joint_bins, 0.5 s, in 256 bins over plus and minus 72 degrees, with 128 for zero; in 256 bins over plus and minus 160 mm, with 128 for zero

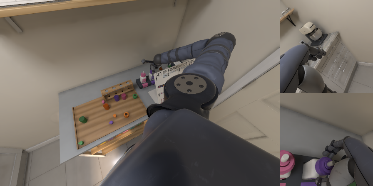R joints 75 96 -109 98 40 -43 87, 377 -640 126, -1 1 -100, 59 -81 -1, 51, tips 15 14 124, 24 79 125, 7 80 125, -10 40 66, -21 40 59. L joints 47 110 -46 141 44 -56 78, 429 419 386, 32 11 -94, -88 -32 -34, 96, tips 15 12 123, 21 -106 124, 4 -106 125, -13 -107 122, -28 -104 102. Torso joints 851. Base. Head -54 55. Camera 92 -58 701, 34 -46 -82, -81 -59 0

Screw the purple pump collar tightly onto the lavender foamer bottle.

117 132 134 120 157 163 66 135 128 128 128 128 128 128 128 128 128 128 128 128 128 128 128 128 128 127 128 127 128 128 255 128 128 128 128 128 128 128 128 128 128 128 128 128 128 128 129 128 128 128 128 128
